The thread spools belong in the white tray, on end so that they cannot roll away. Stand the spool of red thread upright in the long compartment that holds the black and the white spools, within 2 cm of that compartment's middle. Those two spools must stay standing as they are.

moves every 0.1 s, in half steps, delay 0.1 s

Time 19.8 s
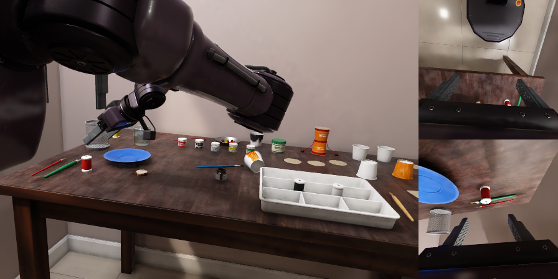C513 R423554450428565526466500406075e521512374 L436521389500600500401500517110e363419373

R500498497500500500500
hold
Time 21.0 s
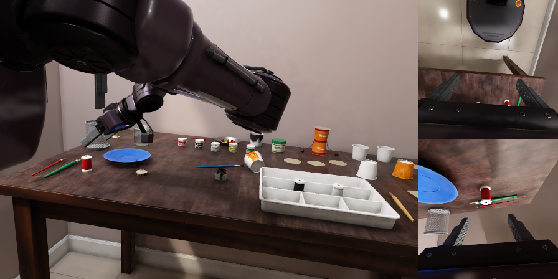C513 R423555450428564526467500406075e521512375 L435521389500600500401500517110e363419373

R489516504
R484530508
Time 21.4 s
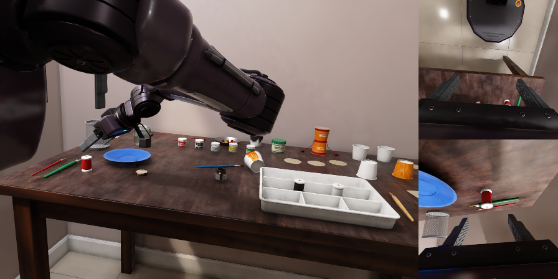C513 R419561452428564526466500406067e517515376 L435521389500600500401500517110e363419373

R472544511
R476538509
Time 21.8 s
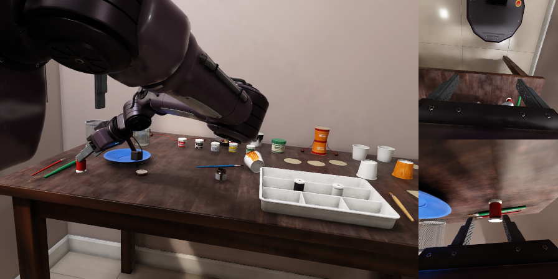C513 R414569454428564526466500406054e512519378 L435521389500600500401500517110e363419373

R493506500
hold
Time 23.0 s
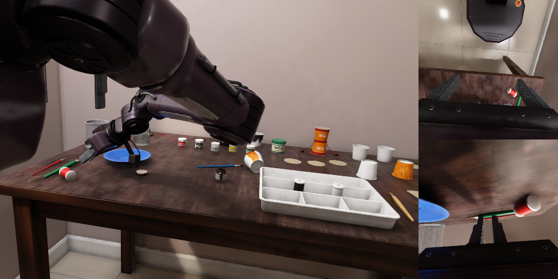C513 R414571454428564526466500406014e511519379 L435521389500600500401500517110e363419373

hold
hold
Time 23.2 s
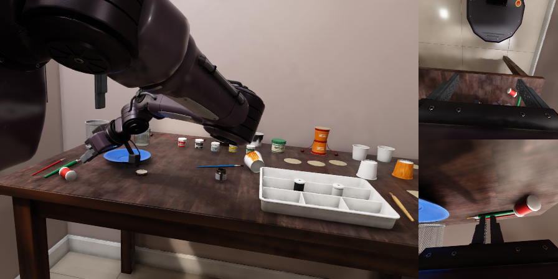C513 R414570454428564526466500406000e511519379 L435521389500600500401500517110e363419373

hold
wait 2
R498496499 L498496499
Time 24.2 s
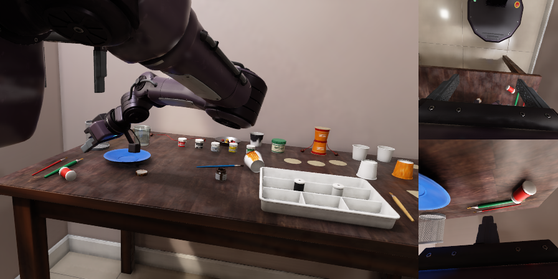C513 R413560454428564526466500406000e512509379 L435511388500600500401500517110e362410372

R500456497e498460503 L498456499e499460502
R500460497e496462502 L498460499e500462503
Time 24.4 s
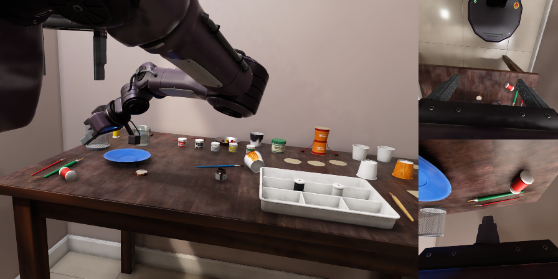C513 R413555454428564526466500406000e512504379 L435506389500600500401500517110e362405372

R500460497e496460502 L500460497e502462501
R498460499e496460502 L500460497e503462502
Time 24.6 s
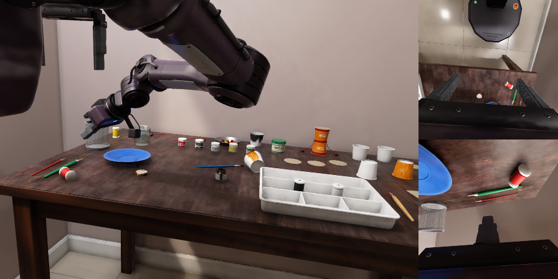C513 R414551454428564526466500406000e512500379 L435502389500600500401500517110e362401372

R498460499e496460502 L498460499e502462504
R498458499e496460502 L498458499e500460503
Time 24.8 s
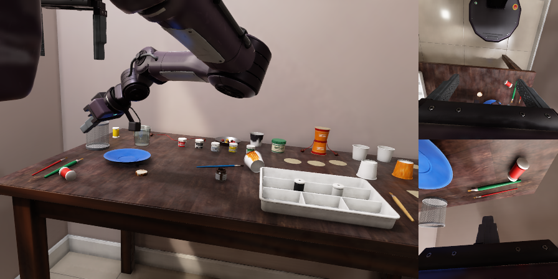C513 R414546454428564526466500406000e512496379 L435497389500600500402500517110e362396372

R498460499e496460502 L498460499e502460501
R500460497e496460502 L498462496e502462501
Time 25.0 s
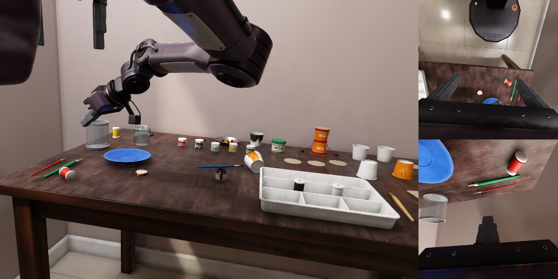C513 R414542454428564526466500406000e512491379 L435493389500600500401500517110e362392372

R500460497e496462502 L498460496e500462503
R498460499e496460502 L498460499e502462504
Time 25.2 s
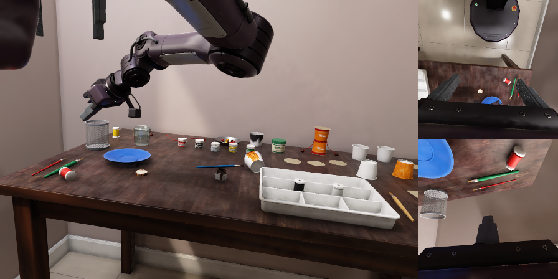C513 R414537454428564526466500406000e512487379 L435488388500600500401500517110e362388372

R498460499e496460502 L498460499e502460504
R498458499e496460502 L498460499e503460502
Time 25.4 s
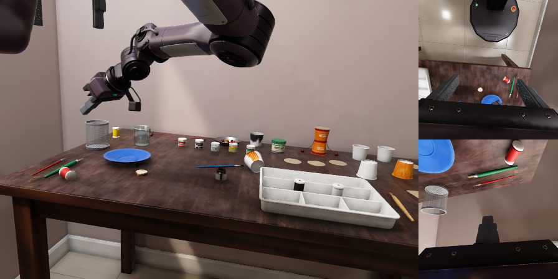C513 R414533454428564526466500406000e512482379 L435484389500600500401500517110e362383372

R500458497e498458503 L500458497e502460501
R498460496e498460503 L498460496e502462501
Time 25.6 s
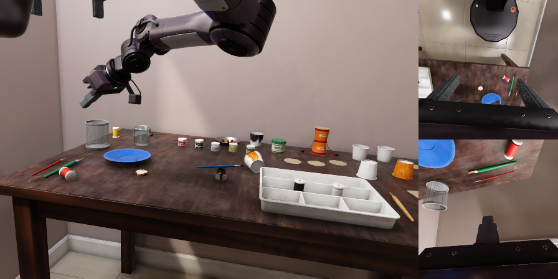C513 R414529454428564526466500406000e512478379 L435479389500600500401500517110e362379372

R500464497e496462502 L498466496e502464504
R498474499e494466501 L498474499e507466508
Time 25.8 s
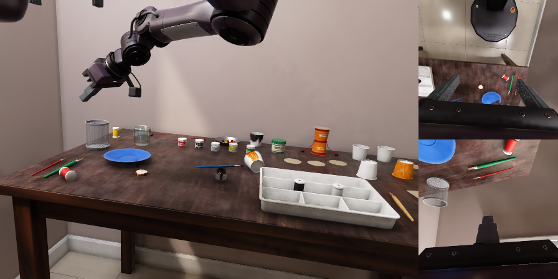C513 R414525454428564526466500406000e512474379 L435475388500600500401500517110e362374372

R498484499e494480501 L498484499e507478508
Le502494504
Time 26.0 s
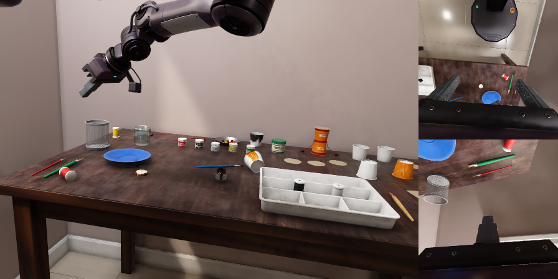C513 R414523454428564526466500406000e511471379 L435474389500600500401500517110e363371373

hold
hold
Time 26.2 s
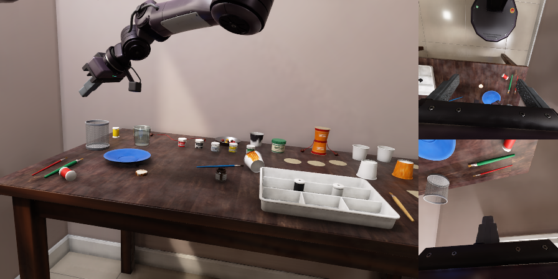C513 R414523454428564526466500406000e511471379 L435474389500600500401500517110e363372373

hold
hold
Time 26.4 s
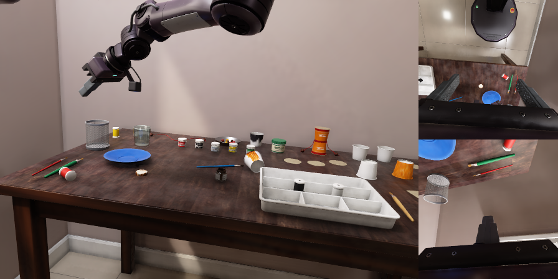C513 R414523454428564526466500406000e512471379 L435474389500600500401500517110e363372373

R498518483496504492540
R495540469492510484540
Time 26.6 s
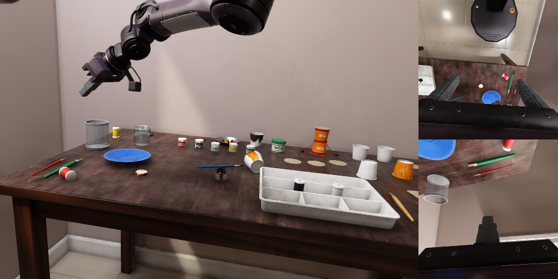C513 R414525453430566526465500406000e511472379 L435474389500600500401500517110e363372373

R494550461488514479540
R495554459486516475540
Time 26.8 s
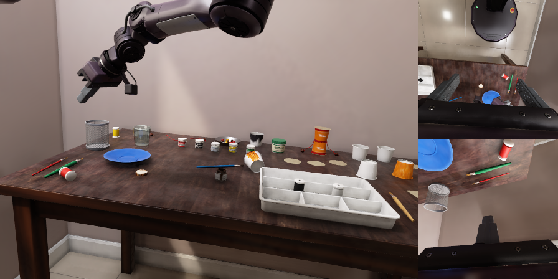C513 R413530449436572527460498408006e511473379 L435474389500600500401500517110e363372373

R495554459483518472540
R497554463483518472540
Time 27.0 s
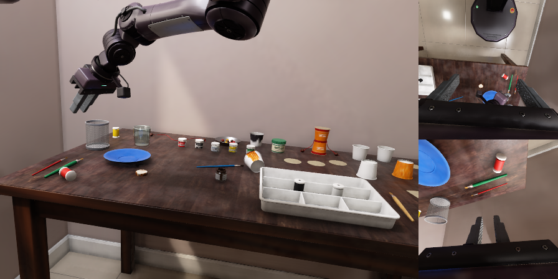C513 R413537445446580526453497412035e508474380 L435474388500600500401500517110e363372373

R498552466486518472540
R498554466484518471500
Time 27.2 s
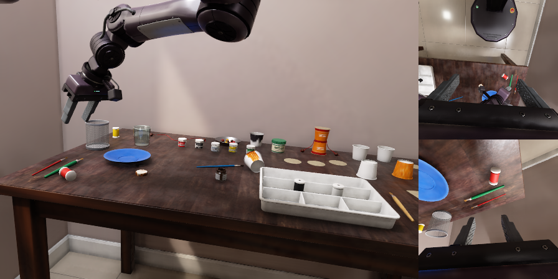C513 R413543441457587524447497415064e504475382 L435474389500600500401500517110e363372373

R498558466484518471500
R497560470485518474500e439504522
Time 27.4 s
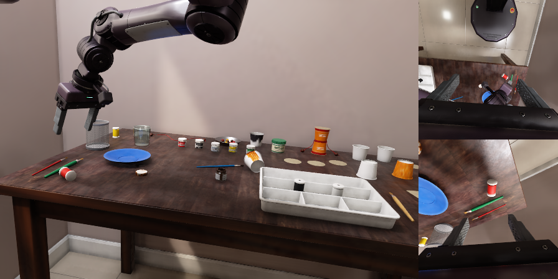C513 R413549438468592522441498419075e498476384 L435474389500600500401500517110e363372373

R497558478488514479500
R497550488492510484500
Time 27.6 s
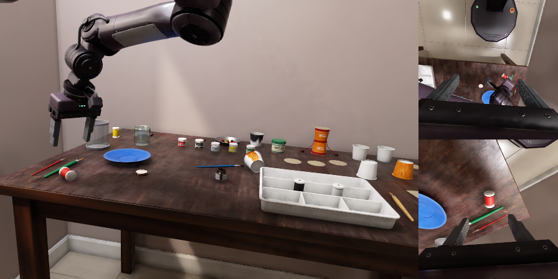C513 R412556435477595519436500423075e492476386 L435474389500600500401500517110e363371373

R499530492
R498506496
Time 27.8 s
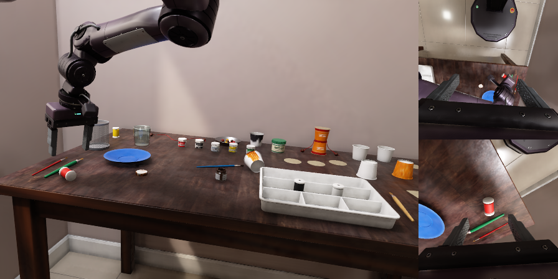C513 R412560435481597517435500424075e488478386 L435474389500600500401500517110e363371373

R500498497500500500500
hold
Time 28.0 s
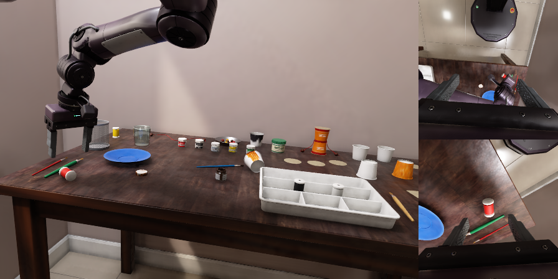C513 R412560434481597517435500424075e488478386 L435474389500600500401500517110e363371373

R500500500500500500479
R497510500
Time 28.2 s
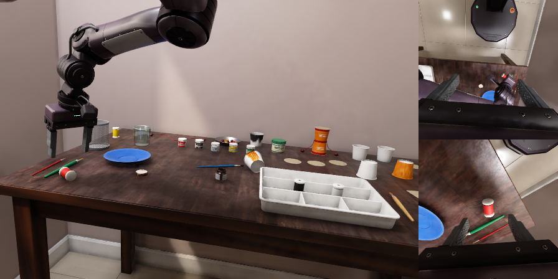C513 R412560435481597517435500424075e488478386 L435474389500600500401500517110e363371373

R494524501
R493536502
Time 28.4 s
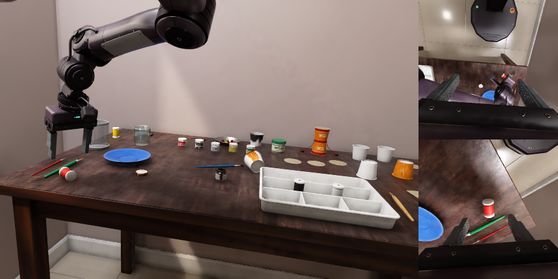C513 R411563435481597517435500424073e487479386 L435474389500600500401500517110e363371373

R492542504
R493544502
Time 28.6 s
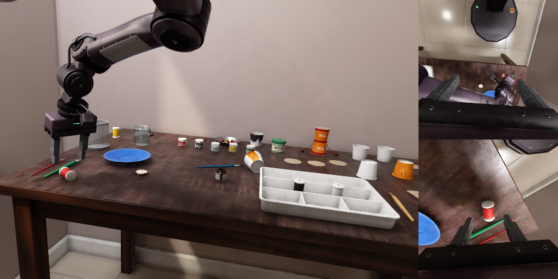C513 R410568436481597517435500424054e485480385 L435474389500600500401500517110e363371373

R493544502
R493534502 L500500497
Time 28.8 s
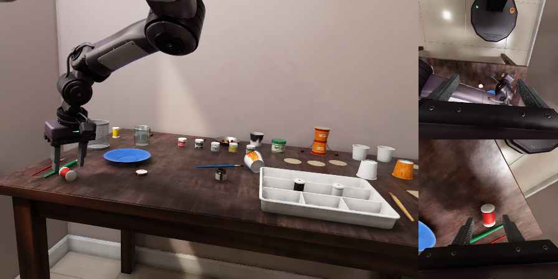C513 R410573436481597517435500424054e482482385 L435474389500600500401500517110e363371373

R497524500
R498512499
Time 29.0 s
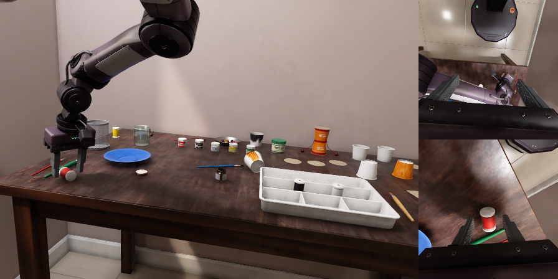C513 R409576436481597517435500424054e481483384 L435474389500600500401500517110e363371373

hold
hold
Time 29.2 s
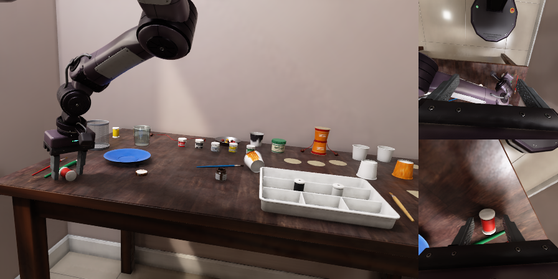C513 R409576436481597517435500424054e480483384 L435474389500600500401500517110e363371373

R501498498500500500460
R501498498500500500460
R501498498500500500460
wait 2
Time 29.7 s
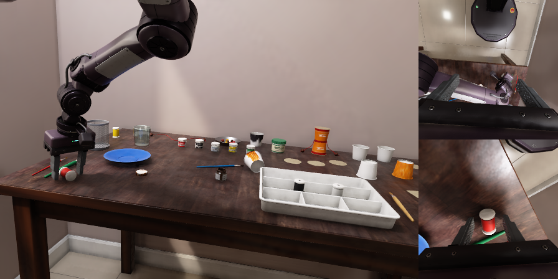C513 R409576436481597517435500424048e480483384 L435474389500600500401500517110e363371373

R500498500500500500460
hold
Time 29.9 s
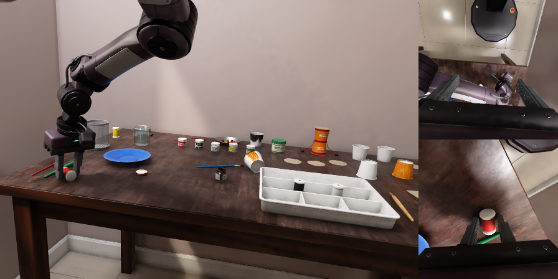C513 R409576436481597517435500424020e480483384 L435474389500600500401500517110e363371373

hold
R500498497
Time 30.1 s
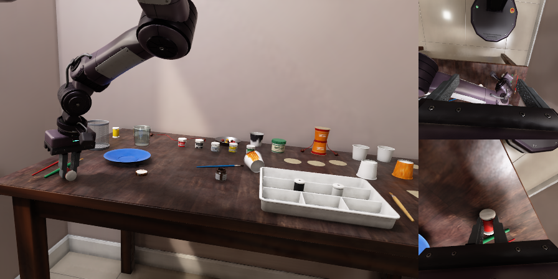C513 R409576437481597517435500424016e480483384 L435474389500600500401500517110e363371373

hold
hold
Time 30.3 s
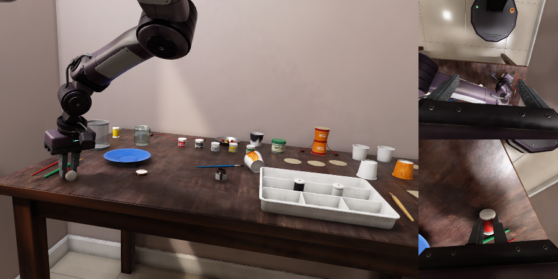C513 R409576437481597517435500424015e480483384 L435474389500600500401500517110e363371373

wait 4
R502498497
hold
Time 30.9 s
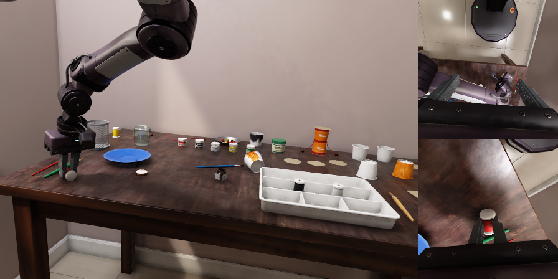C513 R409576437481597517435500424015e481483384 L435474389500600500401500517110e363371373

hold
hold
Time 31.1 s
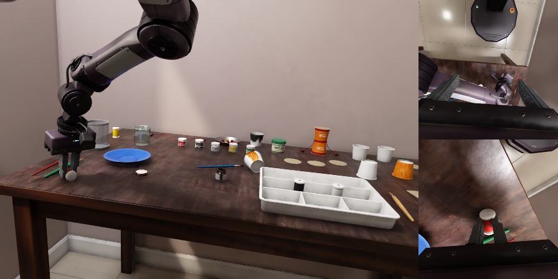C513 R409576436481597517435500424015e481483384 L435474389500600500401500517110e363371373

R501478498
R507456498500498500500
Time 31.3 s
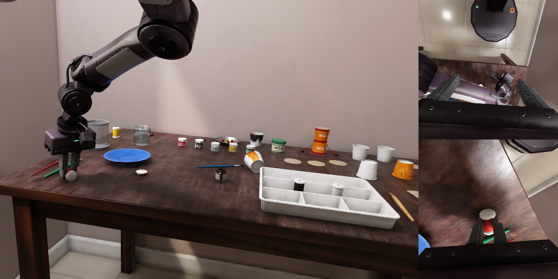C513 R410576436481597516435500424015e482482384 L435474389500600500401500517110e363371373

R530444497500490500500
R555444493500480500500e560468507
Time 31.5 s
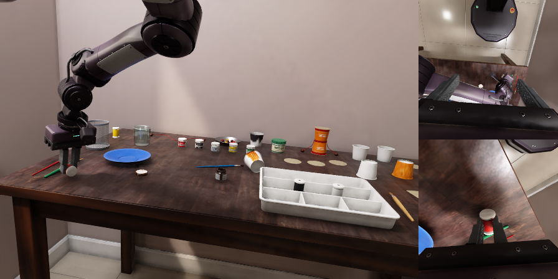C513 R411570436480597516436500423015e486480385 L435474389500600500401500517110e363371373

R579462494500472500500e574466498
R598486493500466500500e577474487
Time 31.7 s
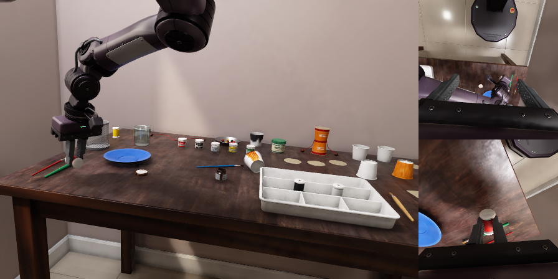C513 R418564436479597515443500418015e494477385 L435474389500600500401500517110e363371373

R603498492499462502500e572476481
R599498491499462502500
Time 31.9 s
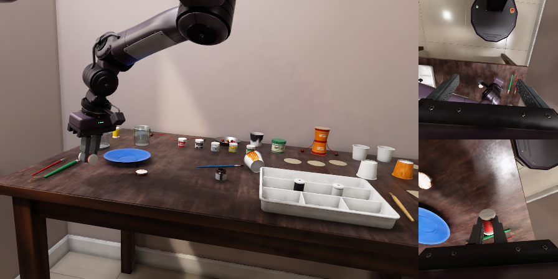C513 R430564435477597512455500411015e503474382 L435474389500600500401500517110e363372373

R593498492500462500500
R588500493501462498500
